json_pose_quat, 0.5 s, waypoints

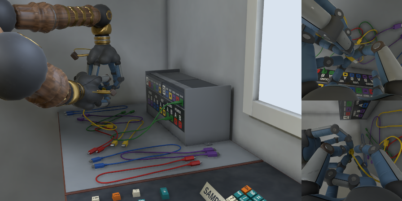R 612 118 976, 54 82 -17, -66 29 -70, 26, tips 0 -22 179, 22 0 180, 0 23 179, -22 0 180. L 631 147 965, 0 0 -100, -83 55 0, 7, tips 0 13 161, 115 0 178, 0 -13 162, -115 0 177. Base. Camera 460 -1056 1209, 27 93 -23, 96 -29 -3
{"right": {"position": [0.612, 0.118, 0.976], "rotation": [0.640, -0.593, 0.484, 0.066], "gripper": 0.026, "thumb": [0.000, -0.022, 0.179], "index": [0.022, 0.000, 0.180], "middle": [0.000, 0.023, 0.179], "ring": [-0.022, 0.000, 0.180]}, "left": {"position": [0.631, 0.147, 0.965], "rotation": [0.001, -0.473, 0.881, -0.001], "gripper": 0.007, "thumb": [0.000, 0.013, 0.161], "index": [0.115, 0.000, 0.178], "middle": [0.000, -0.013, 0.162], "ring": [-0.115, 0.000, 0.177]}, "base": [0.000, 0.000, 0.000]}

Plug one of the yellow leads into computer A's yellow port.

{"right": {"position": [0.613, 0.119, 0.978], "rotation": [0.638, -0.595, 0.486, 0.062], "gripper": 0.008, "thumb": [0.000, -0.013, 0.179], "index": [0.012, 0.000, 0.179], "middle": [0.000, 0.013, 0.179], "ring": [-0.014, 0.000, 0.179]}, "left": {"position": [0.631, 0.147, 0.968], "rotation": [-0.002, -0.471, 0.882, -0.002], "gripper": 0.000, "thumb": [0.000, 0.008, 0.157], "index": [0.116, 0.000, 0.177], "middle": [0.000, -0.005, 0.156]}}
